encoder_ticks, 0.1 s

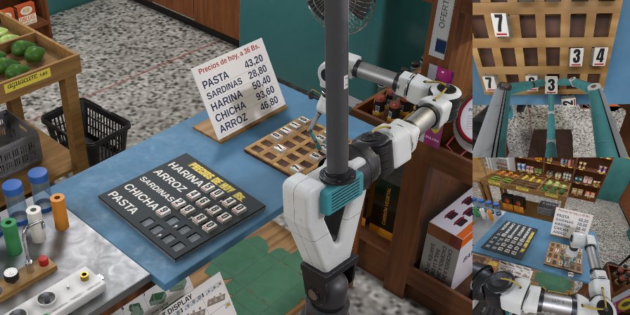R joints 83 89 -73 104 -90 93 -48, 433 -470 44, 0 0 -100, -46 -89 0, 29, tips 0 -21 199, 18 11 200, -18 10 200. Torso joints 254. Base. Camera -830 1106 1383, 60 -56 -57, -67 -74 1
2994,3061,1217,3227,1026,3106,1503,29,0,-21,199,18,11,200,-18,10,200,254,0,0,2048

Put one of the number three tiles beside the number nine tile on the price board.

3005,3030,1234,3256,1029,3135,1620,14,0,-13,197,8,3,197,-10,6,198,254,0,0,2048
